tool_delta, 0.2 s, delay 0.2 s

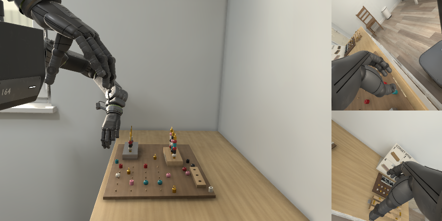R -137 38 417, 0 100 0, 100 0 -9, 81, tips 13 -10 103, 18 89 104, 3 90 105, -11 90 102, -24 88 86. L -210 327 948, 1 100 0, 5 0 100, 25, tips 12 -21 104, 20 -58 105, 6 -58 105, -8 -33 55, -17 -33 50. Base. Camera 416, 1 20 98, 100 -3 0

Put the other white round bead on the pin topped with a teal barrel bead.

R500500500t500500500i500500500 L502454517500500542499t500500500i500500500m500500500l500500500 B500500500
